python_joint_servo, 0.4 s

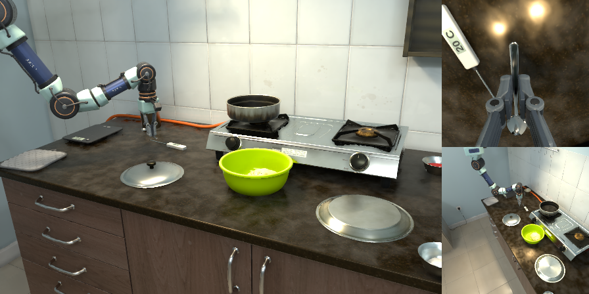R joints 27 20 93 0 -113 -104, 402 -204 76, 0 0 -100, -98 22 0, 6. Torso joints 343. Base. Camera -456 -1445 552, 66 66 -35, 70 -72 -4
arm.servo_j([0.471, 0.351, 1.618, 0.002, -1.967, -1.823])
arm.gripper.move(0.006)
torso.move(0.343)
base.move(0.000, 0.000, 0.000)

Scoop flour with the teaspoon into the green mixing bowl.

arm.servo_j([0.380, 0.395, 1.620, -0.101, -1.981, -1.924])
arm.gripper.move(0.000)
